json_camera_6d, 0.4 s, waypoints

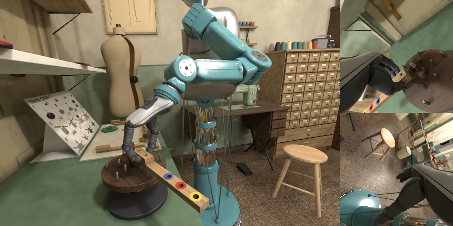R 279 23 1236, -4 100 -3, 98 3 -19, 96, tips 15 -12 123, 21 106 124, 4 106 125. L -64 97 379, 1 99 14, 78 -10 62, 17, tips 15 -33 123, 23 -64 125, 6 -64 125. Base. Camera 329, -5 -97 -24
{"right": {"position": [0.279, 0.023, 1.236], "rotation": [0.187, 0.040, 0.982, 0.982, 0.034, -0.188], "gripper": 0.096, "thumb": [0.015, -0.012, 0.123], "index": [0.021, 0.106, 0.124], "middle": [0.004, 0.106, 0.125]}, "left": {"position": [-0.064, 0.097, 0.379], "rotation": [-0.627, -0.105, 0.772, 0.779, -0.096, 0.619], "gripper": 0.017, "thumb": [0.015, -0.033, 0.123], "index": [0.023, -0.064, 0.125], "middle": [0.006, -0.064, 0.125]}, "base": [0.000, 0.000, 0.000]}

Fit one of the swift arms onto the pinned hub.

{"right": {"position": [0.279, 0.023, 1.236], "rotation": [0.187, 0.040, 0.982, 0.982, 0.034, -0.188], "gripper": 0.096, "thumb": [0.015, -0.012, 0.123], "index": [0.021, 0.106, 0.124], "middle": [0.004, 0.106, 0.125]}, "left": {"position": [-0.063, 0.101, 0.379], "rotation": [-0.625, -0.112, 0.772, 0.780, -0.099, 0.617], "gripper": 0.002, "thumb": [0.018, -0.051, 0.116], "index": [0.023, -0.054, 0.122], "middle": [0.006, -0.055, 0.121]}, "base": [0.000, 0.000, 0.000]}
